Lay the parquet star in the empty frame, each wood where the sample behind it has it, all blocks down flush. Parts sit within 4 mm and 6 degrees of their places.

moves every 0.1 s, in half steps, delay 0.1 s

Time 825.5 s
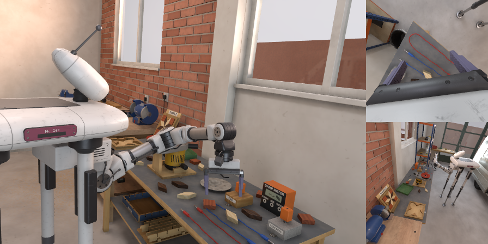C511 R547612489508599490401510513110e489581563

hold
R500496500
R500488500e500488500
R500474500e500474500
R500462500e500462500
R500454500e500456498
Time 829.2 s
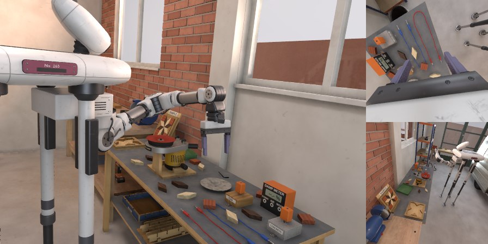C511 R539582515512599490409507459084e469545583

R478544577494434498500
R478546577494434498500
R478548575494432496500e430520531
R478552577494430496500
R478554579496432496500
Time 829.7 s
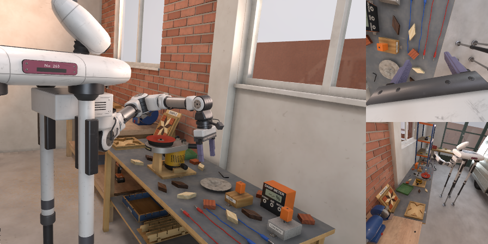C511 R534594535520598494449505414084e450549593

R478556579496432496500
R478558579498434494500
R478562579498434494500
R478564579498438494500
R476566579500440494500
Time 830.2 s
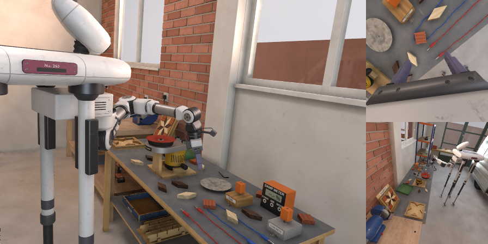C511 R528609556525597505509503400084e433554597

R476570579500444494500e458534508
R476572579500448496500
R476574579500454496500
R478574577502460496500
R481570561502470496500
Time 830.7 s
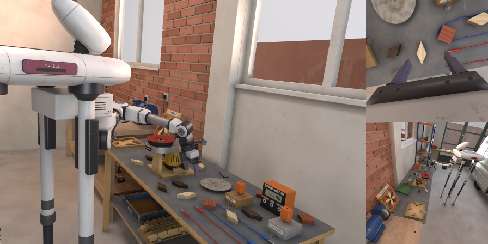C511 R522628577525596516555500417084e422562599

R486560543502480498500
R493538524
R498516506
R500504500500500500500
hold
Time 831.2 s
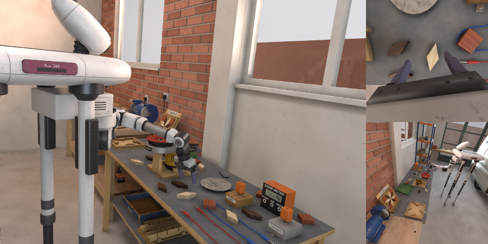C511 R519641588523595521568500426084e419569599

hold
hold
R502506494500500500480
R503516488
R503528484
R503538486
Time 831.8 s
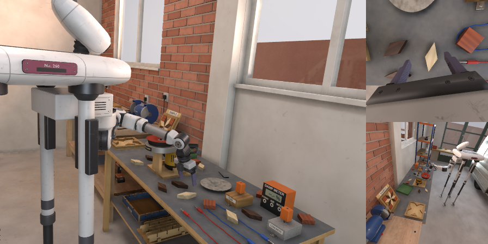C511 R519644586523595521568500426084e420570599

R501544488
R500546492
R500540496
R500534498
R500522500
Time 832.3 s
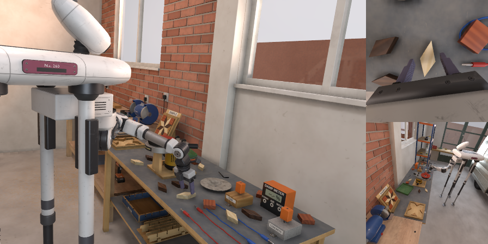C511 R519655584523595521568500426064e422576599

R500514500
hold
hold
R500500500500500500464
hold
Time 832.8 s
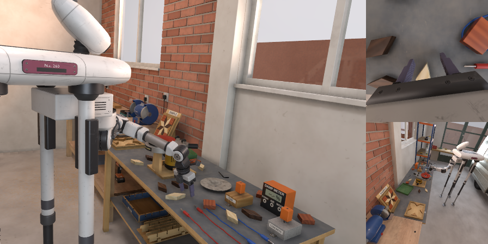C511 R519657584523595521568500426064e422578599

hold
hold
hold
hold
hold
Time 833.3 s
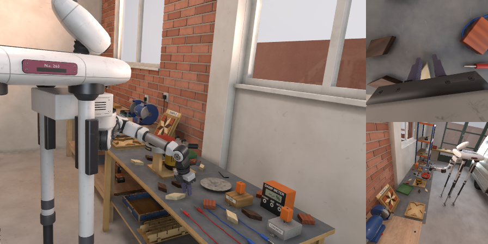C511 R519657584523595521568500426028e422578599

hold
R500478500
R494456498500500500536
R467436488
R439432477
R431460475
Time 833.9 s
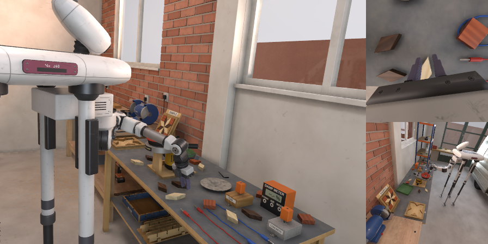C511 R515647582523595521568500426028e419573599

R441496479
R467512488
R488510495
hold
hold
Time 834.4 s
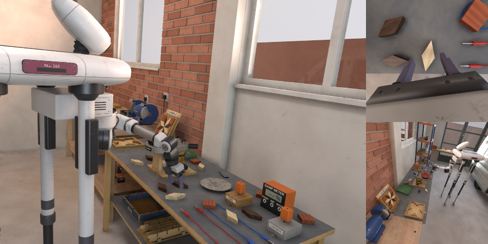C511 R505646578523595521568500426064e408570598

hold
R500514500
R500526500
R500538500
R500542500
R500538500
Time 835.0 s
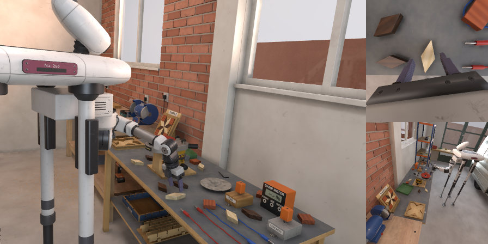C511 R505651578523595521568500426064e409573598

R500530500
R500520500500502498500
R500510500
R500504500500500500500
hold
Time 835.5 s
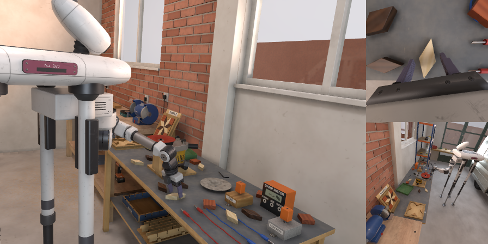C511 R505658578524595521567500426064e409577598

hold
R500500500500500500464
hold
hold
hold
hold
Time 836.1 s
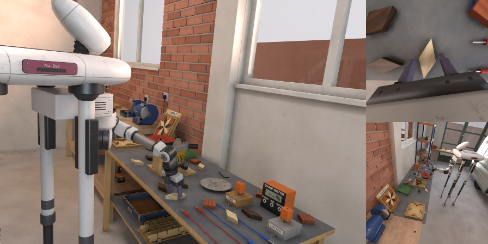C511 R505658578524595521567500426051e409577598

hold
hold
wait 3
R500478500
R500452502
R495420514
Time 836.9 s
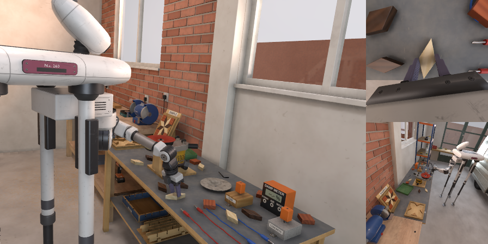C511 R505656578524595521567500426039e409577598

R493400530500502500500
R488394551500506500500
R483402571502508498500
R480408583502510496500
R478410587502510496500
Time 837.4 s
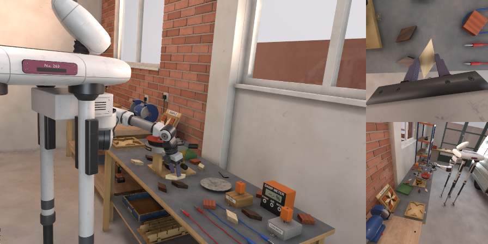C511 R502632589525595521565500424039e400562596

R478414591502512498500
R480418593502514496500
R479420595502514496500
R475424599502514496500
R475428601504514496500
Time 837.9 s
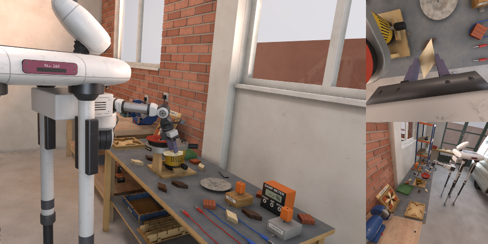C511 R496609613530593519556499417039e388555591

R475434601504514496500
R478446591502510496500
R482462577502508498500
R490478548
R495490522
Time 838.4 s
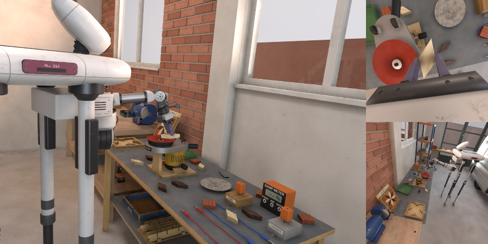C511 R490594637534592517547499412039e388554590

hold
R500500502
hold
hold
R500500500
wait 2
B501502500
B504505500
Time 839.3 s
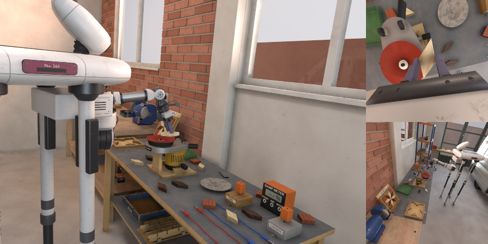C511 R489592640534592518546500411039e388554590

B506509500
B509513500
B512517500
B514520500
B516524500
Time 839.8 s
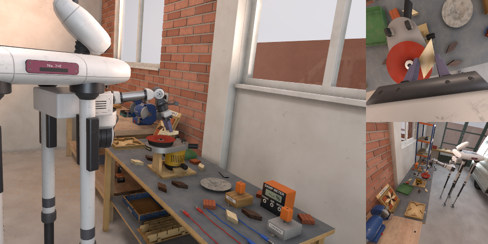C511 R488592648534592518546500411039e387554597

B518527499
B521530499
B523532500
B525535500
B526538500
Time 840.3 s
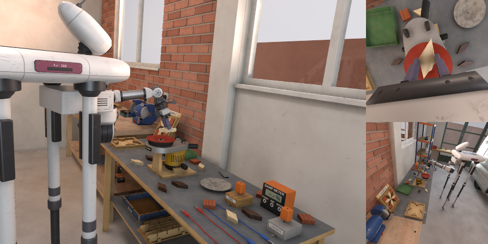C511 R484592666534592518546500411039e383554614

B527540499
B528541499
B530543500
B531544500
B531545500
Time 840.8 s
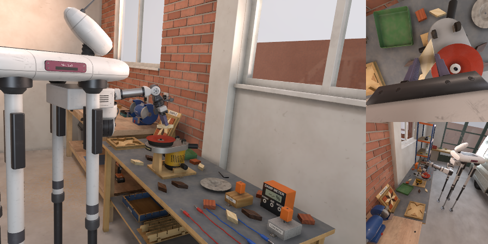C511 R478592691534592518546500411039e378554639

B531546499
B532546499
B532546499
B532545500
B531545500
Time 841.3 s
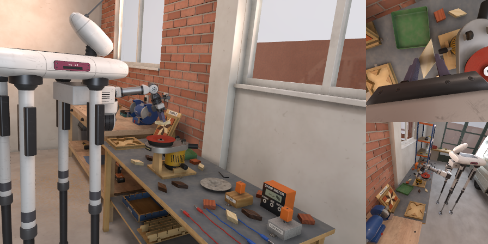C511 R472592720534592518546500411039e372554668

B530544500
B529542499
B528540499
B527539500
B525537500
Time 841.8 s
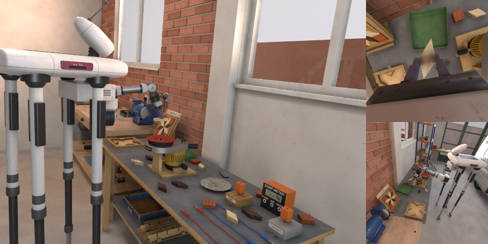C511 R467592747534592518546500411039e366554695

B523534500
B522531500
B520528500
B518526499
B515522499
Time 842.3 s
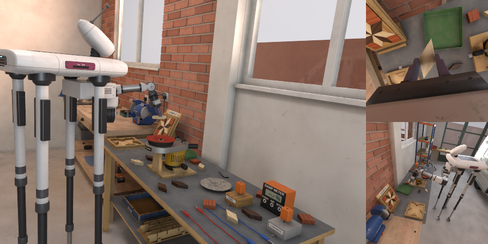C511 R462592767534592518546500411039e362554716

B513519500
B510515500
B507511500
B505507500
hold
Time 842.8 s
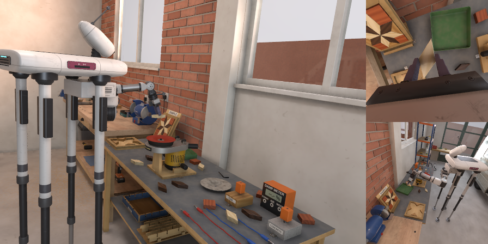C511 R460593777534592518545500411039e359554727

hold
hold
hold
hold
R480506505
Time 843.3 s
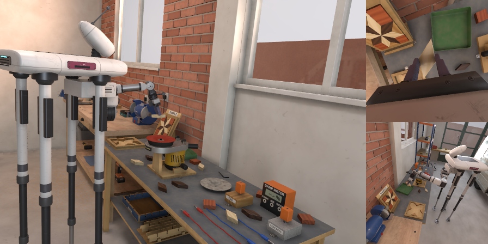C511 R460592777534592518546500411039e359554728

R455512510
R423524516498498502500
R401536521498496502500
R389548525498496502500
R389554525498496504500
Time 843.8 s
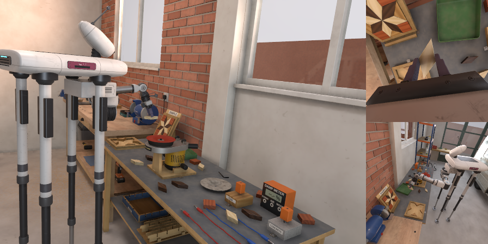C511 R443599781533593518547500412039e349557724

R391558525498496504500
R393564523498494504500
R397568523
R399570523498496504500
R399574523498496504500
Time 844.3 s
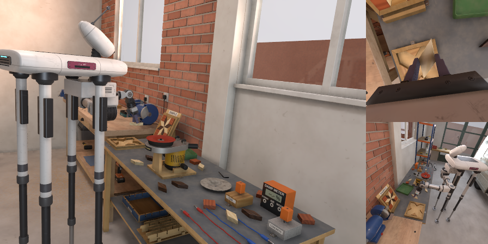C511 R414615787530594517550499414039e334567714

R401578521500496502500
R405580521500496502500
R411582520500496502500
R431578515
R451568512500498502500
